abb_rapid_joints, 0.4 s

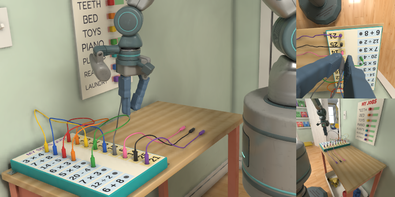R joints -9 24 123 -2 28 55, 488 70 197, 8 0 -100, 70 71 6, 10. Torso joints 179. Base. Camera 187 1064 535, 23 -93 -29, -97 -22 -5
MoveAbsJ [-9.1,24.3,122.8,-1.9,28.1,55.4], vmax, fine, tool0;
g_MoveTo 10.3;
Set_torso [179.1];
Set_base [0.0,0.0,0.0];

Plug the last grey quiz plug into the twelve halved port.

MoveAbsJ [-15.9,26.0,121.9,-15.7,26.6,82.9], vmax, fine, tool0;
g_MoveTo 0.0;
Set_base [0.2,-0.1,0.0];
